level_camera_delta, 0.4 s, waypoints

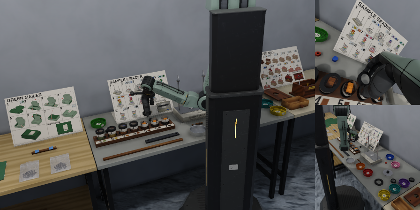R -120 834 1695, 0 100 -2, -8 2 100, 47, tips 19 21 149, 31 88 150, 8 87 150, -13 52 68. Base. Camera 957, -3 42 91, 100 6 0

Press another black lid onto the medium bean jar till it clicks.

R481513469503500501485t500516497i500492498m500494499r499500499
